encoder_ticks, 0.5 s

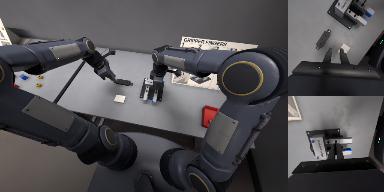R joints -42 40 -9 90 -12 62 129, 430 29 118, -1 0 -100, -100 -3 1, 4. L joints 35 6 23 109 -3 55 -71, 409 279 157, 18 -30 -94, -85 -52 0, 25. Torso joints 525. Base. Head 13 58. Camera 39 17 643, 51 12 -85, 23 -97 0
1572,2504,1947,3076,1911,2756,3519,4,2451,2113,2313,3285,2013,2677,1236,25,525,0,0,2048,2197,2712

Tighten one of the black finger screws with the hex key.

1601,2495,1994,3071,1879,2774,3353,0,2451,2113,2313,3286,2013,2676,1235,25,525,0,0,2048,2197,2712
